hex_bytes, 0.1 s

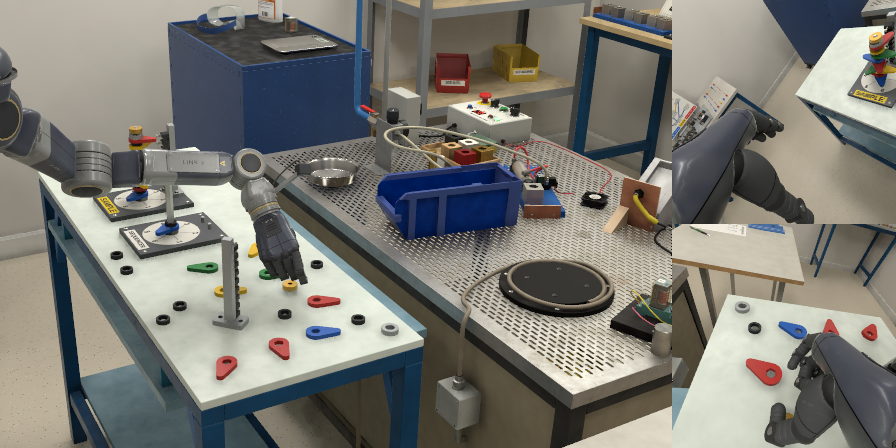R -49 843 1605, 39 92 7, 17 0 -99, 28, tips 16 17 107, 16 77 107, 6 43 74, -10 40 66, -22 39 59. L -727 544 1794, 0 100 0, 5 0 -100, 96, tips 15 12 123, 21 -106 124, 4 -106 125, -13 -107 122, -28 -104 102. Base. Camera 886, 1 41 91, 100 -2 0

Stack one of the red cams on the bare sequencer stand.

83784C85D7D680985CB3E800800800800800800800800800800800800800800800800800800800800800000800800800800800800800800800800800800800800800800800800
